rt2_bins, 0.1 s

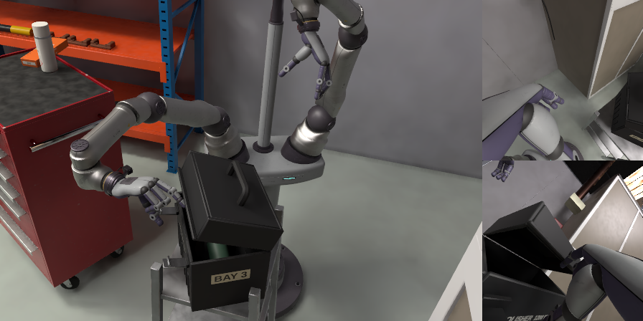R 601 -383 1058, 45 63 -63, 34 53 78, 59, tips 17 -5 137, 27 105 138, 5 36 98, -11 31 88. L 304 11 1272, 12 -43 -90, -56 -77 30, 106, tips 17 12 136, 28 -115 137, 6 -116 138, -18 -116 134. Camera 1418 -355 1825, -79 14 -59, 14 99 6

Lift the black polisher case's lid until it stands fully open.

0 127 137 143 128 126 128 105 128 128 128 128 129 128 128 128 128 128 128 128 128 128 128 128 128 128 0 128 128 128 128 128 128 128 128 128 128 128 128
